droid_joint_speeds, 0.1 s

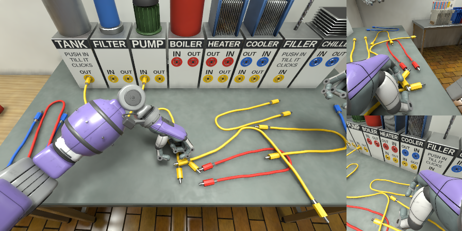R joints 73 90 -53 93 117 -65 -1, 420 -403 192, -26 42 -87, 96 17 -21, 16, tips 17 25 106, 17 69 108, 7 44 74, -10 41 66. L joints 55 25 -47 96 86 -86 -25, 341 -5 32, -52 -6 -85, -11 99 0, 15, tips 17 -26 106, 17 -68 108, 6 -44 74, -10 -40 66. Torso joints 469. Base. Head 0 52. Camera 143 0 501, 62 0 -79, 0 -100 0

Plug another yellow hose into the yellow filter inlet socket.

[0.00, 0.00, 0.00, 0.00, 0.00, 0.00, 0.00, 0.83, 0.000, 0.000, 0.000, 0.000, 0.000, 0.000, 0.000, 0.000, 0.000, 0.000, 0.000, 0.000, -0.15, 0.04, -0.06, 0.37, -0.29, 0.23, 0.19, 0.92, 0.000, 0.000, 0.000, 0.000, 0.017, 0.001, 0.000, 0.000, 0.000, 0.000, 0.000, 0.000, 0.000, 0.000, 0.000, 0.00, 0.00, 0.00]
